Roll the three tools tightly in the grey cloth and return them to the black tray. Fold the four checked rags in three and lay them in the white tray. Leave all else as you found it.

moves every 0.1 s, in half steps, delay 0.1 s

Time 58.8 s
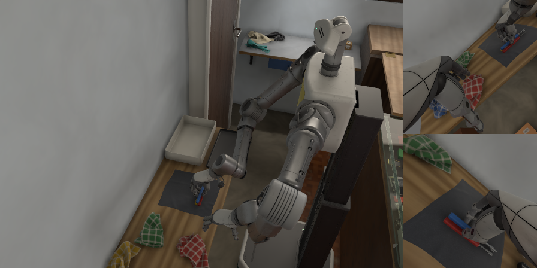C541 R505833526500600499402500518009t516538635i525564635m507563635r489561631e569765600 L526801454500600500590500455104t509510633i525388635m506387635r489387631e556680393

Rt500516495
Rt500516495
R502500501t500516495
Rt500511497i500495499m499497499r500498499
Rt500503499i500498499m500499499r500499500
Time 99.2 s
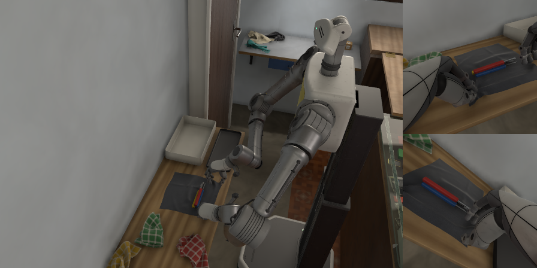C541 R524833544499600500404499528031t515527634i525575636m506575635r488575631e582770619 L514834499507591542596505472000t518454633i526444636m506446635r489445631e543729410

R502514501502500501500
R501512502
R501508502
R502502501
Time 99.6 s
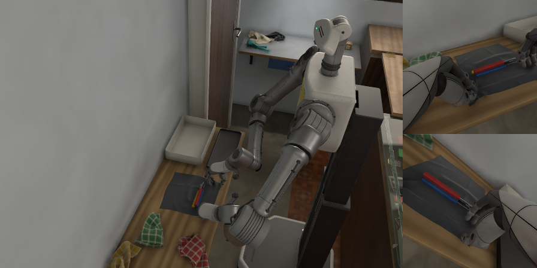C541 R524836544498600501404498528031t515527634i525575636m506575635r488575631e583771618 L514834499507591542596505472000t518454633i526444636m506446635r489445631e543729410

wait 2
Rt500502500i500499500m500499500r500499500
Rt501505500i500495500m500496500r500495500
Rt501506500m500495500
Rt501505500i500494500m500495500r500495500
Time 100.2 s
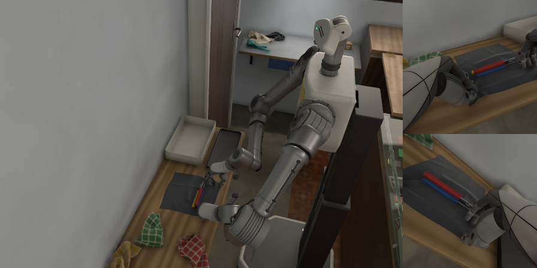C541 R524836544498600501404498528028t515529634i525573636m506573635r488574631e583771618 L514834499507591542596505472000t518454633i526444636m506446635r489445631e543729410

Rt501504500i500494500m500495500r500495500
Rt501504500i500494500m500495500r500495500 Lt500498499
Rt501504500i500494500m500495500r500495500
Rt501504500i500494500m500495500r500495500
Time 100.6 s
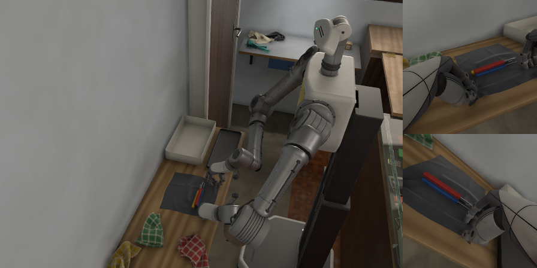C541 R524836544498600501404498528014t516535634i525565636m506566635r488567632e583771618 L514834499507591542596505472000t518454633i526444636m506446635r489445631e543729410

Rt501504500i500494500m500495500r500494500
Rt501504500i500494500m500495500r500494500
Rt501504500i500493500m500495500r500494500
Rt501504500i500493499m500495500r500494500 Lt501497499
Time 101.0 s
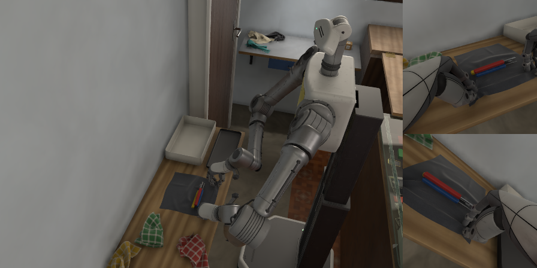C541 R524836544498600501404498528003t517540634i525558636m506560636r488560632e583771618 L514834499507591542596505472000t518454633i526444636m506446635r489445631e543729410

Rt501504500m500495499r500494500
Rt501505500m500494500
Rt501507500
Rt501508500
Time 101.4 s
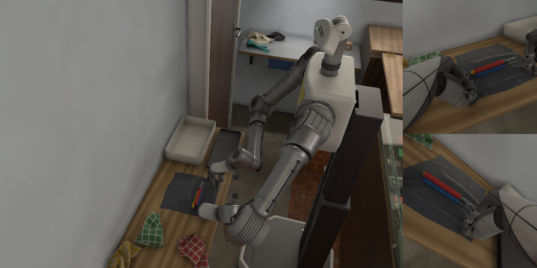C541 R524836544498600501404498528000t517542635i526554636m506554636r488552632e583771618 L514834499507591542596505472000t518454633i526444636m506446635r489445631e543729410

Rt501507497i498495498m500498498
Rt502512496i498494498m500495498
Ri498494498m500494497
Rt501512496
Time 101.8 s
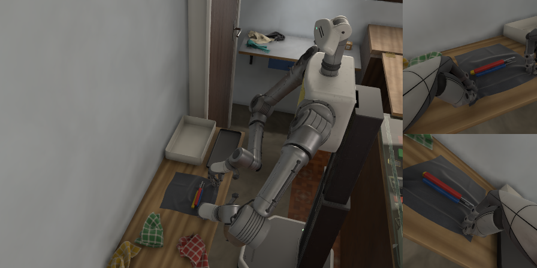C541 R524836544498600501404498528000t517543636i526552635m507555637r489552632e583771618 L514834499507591542596505472000t518454633i526444636m506446635r489445631e543729410

Rt501512496
Rt501512496
Rt501512496
Rt501512496
Lt501497500
Rt501512497
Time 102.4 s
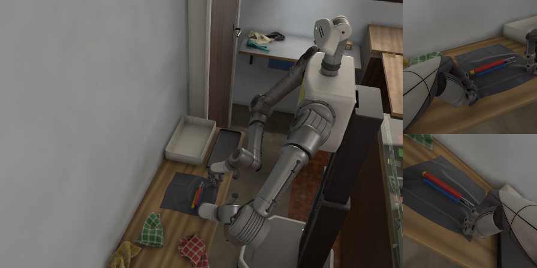C541 R524836544498600501404498528000t517543636i525551635m507554636r489552632e583771618 L514834499507591542596505472000t518454633i526444636m506446635r489445631e543729410

R501498502 L501496502498500501500
R501494502 L497494503494500502500e496498501
R499490502t501512496 L495492505490500501500e495498503
R497488503499502498500t501512496 L495490505490500501500e489494505
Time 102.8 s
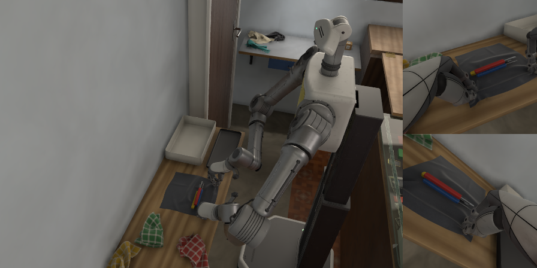C541 R523836544498600501404498528000t517543636i525551635m507554637r489552632e583771618 L513833499507592539596505472000t518454634i526444636m506446635r489445631e542729410

R497486503t501512496 L493488506488500501500e482490509
R497486503t501512496 L493488506486500502500e474486513
R495486505t501512496 L493490504486500502500
R495486505t501512496 L493490504486500502500
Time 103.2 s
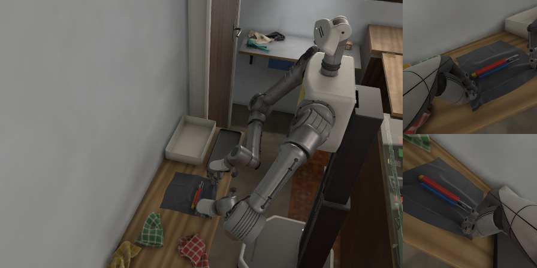C541 R522833545499600501404499529000t517543636i525551635m507554637r489552632e582771618 L512831499506595531596503472000t518454634i526444636m506446636r489444631e539727412

R497488503499500498500t501512496e489490505 L493488506488500501500
R497488503t501512496 L495490503488498501500
R499490502t501512496 L497494503490500501500
R501492502t501512496 L497494503494500500500
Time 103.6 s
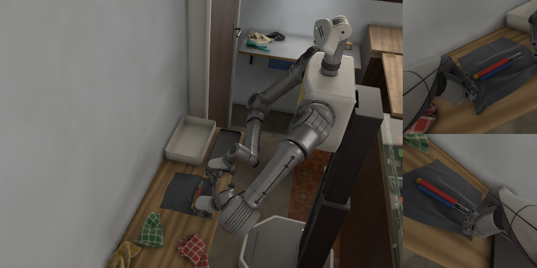C541 R521831545500600501404500529000t517543635i525552635m507554637r489552632e580769619 L510830500505597522596501472000t518454634i526444636m506446636r489444631e534725415

R501496502t501512496
Rt501512496 L502496501498500501500
Rt501511496
Rt501511497
